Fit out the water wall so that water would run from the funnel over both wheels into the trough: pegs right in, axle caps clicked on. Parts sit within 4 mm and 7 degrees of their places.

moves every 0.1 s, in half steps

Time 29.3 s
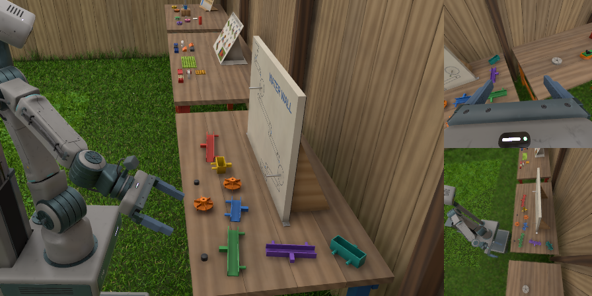C532 R478660436587549490485506401110e362605497

hold
R500498500
R500490500e500492500
R500482500e500480500
R500474500e500470500
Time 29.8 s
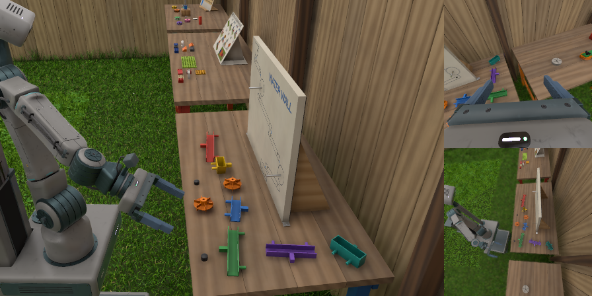C532 R478658436587549490485506401110e362603497

R500466500e500464500
R500458500e500460500
R500450500e500458502
R500446500e498458504
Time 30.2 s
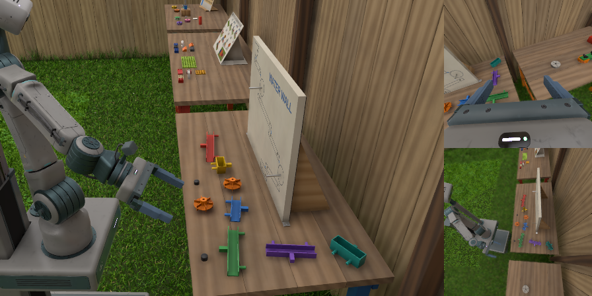C532 R478651436587549490485506401110e362595497

R500452500e500458502
R500456500e500458500
R500458500e500458500
R500460500e500458500
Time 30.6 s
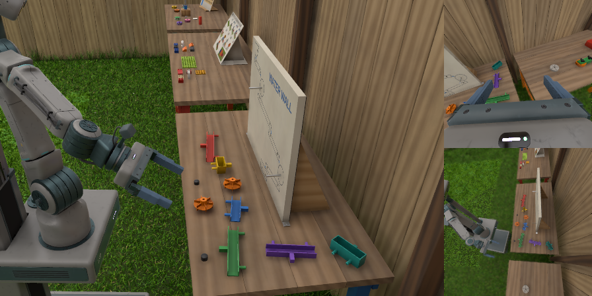C532 R478639436587549490485506401110e362586497

R500460500e500458500
R500460500e500458498
R500456500e500458500
R500458500e500458500
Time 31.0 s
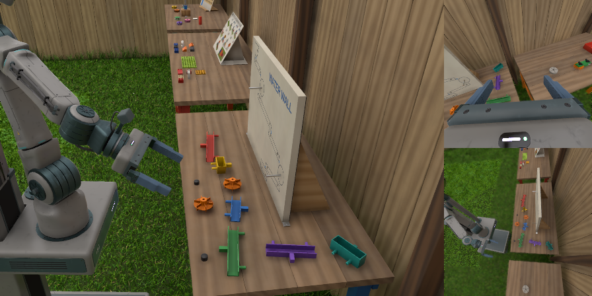C532 R478632436587549490485506401110e362577497

R500458500e500458500
R500460500e500458500
R500460500e500458498
R500458500e500458500
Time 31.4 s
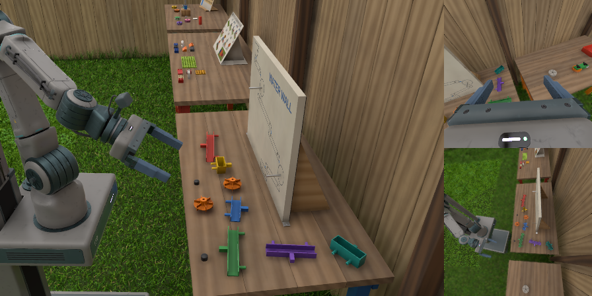C532 R478621436587549490485506401110e362568497

R500456500e500458500
R500458500e500458500
R500458500e500458500
R500458500e500458500
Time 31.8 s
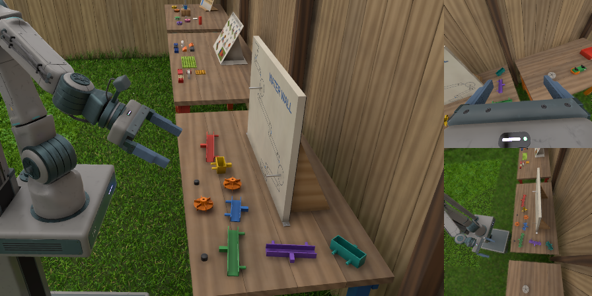C532 R478612436587549490485506401110e362559497

R500458500e500458500
R500458500e500458500
R500460498e500458498
R500458500e500458500
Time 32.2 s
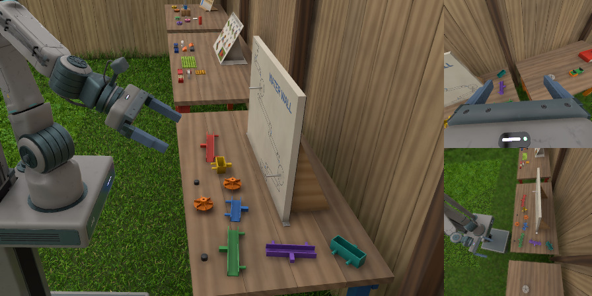C532 R478604436587549490485506401110e362550497

R500458500e500458500
R500458500e500458500
R500462500e500458498
R500466500e502458498
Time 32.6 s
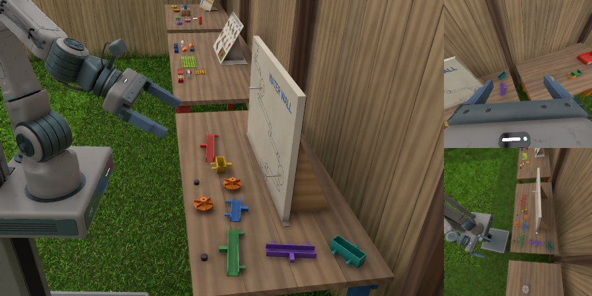C532 R478595436587549490485506401110e362541497

R500474500e502460496
R500482500e500474496
hold
hold
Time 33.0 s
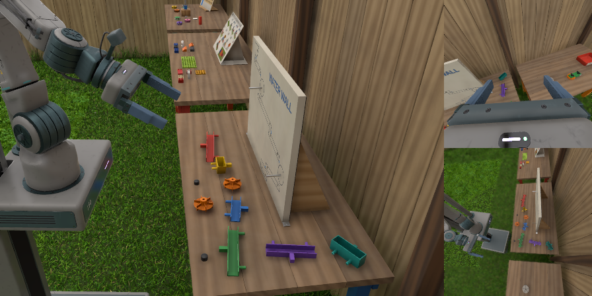C532 R478591436587549490485506401110e362535496

hold
hold
hold
B501500504
B504500514
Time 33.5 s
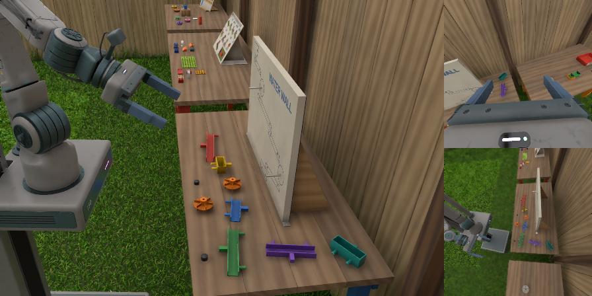C532 R478591436587549490485506401110e362535496

B507500527
B510500539
R502500502 B513501549
R502498502 B515501559
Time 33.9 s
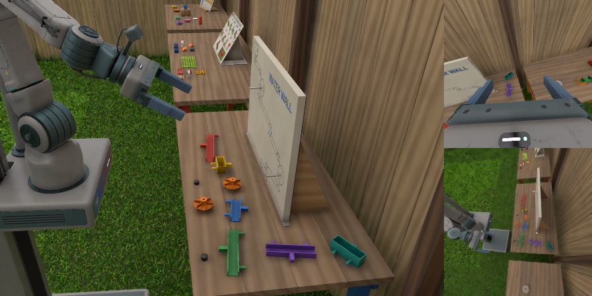C532 R486591448587549499496506400110e365535496

B517501566
B519501571
R500500500 B521501576
B521502580
